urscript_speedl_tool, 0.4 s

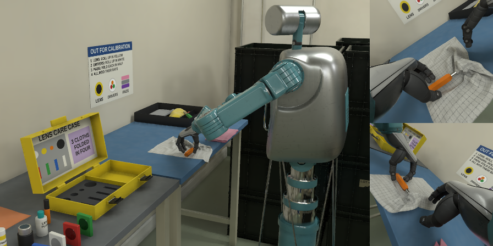R 91 593 1980, -28 94 -18, -95 -29 -8, 50, tips 15 15 125, 21 79 125, 4 81 125. L 24 618 1836, 8 97 22, 91 2 -42, 34, tips 15 -22 125, 22 -71 125, 4 -71 126. Base. Camera 1462, 0 26 97, 100 -1 0

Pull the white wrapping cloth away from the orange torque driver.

speedl(in_tool([0.005, -0.003, -0.005, -0.25, 0.05, -0.58]), a=5) # right
rq_move(139) # right
set_thumb([0.000, 0.025, -0.003]) # right
set_index([0.000, -0.017, -0.002]) # right
set_middle([0.000, -0.011, -0.002]) # right
speedl(in_tool([0.003, 0.001, 0.011, 0.00, -0.05, -0.01]), a=5) # left
rq_move(160) # left
set_thumb([0.000, 0.000, 0.000]) # left
set_index([0.000, 0.000, 0.000]) # left
set_middle([0.002, -0.002, 0.000]) # left
set_base([0.000, 0.000, 0.000])
